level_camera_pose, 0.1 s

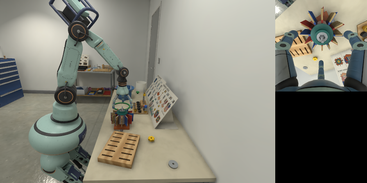R -92 425 912, 3 100 0, 83 -2 56, 132, tips 0 -75 147, 64 37 147, -64 37 147. Base. Camera 612, 2 33 95, 100 -5 0
R477606478503600500583498556132t500500500i500500500m500500500 B500500500

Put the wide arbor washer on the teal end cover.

R481607474503600500583498556117t500508500i490494500m509495500
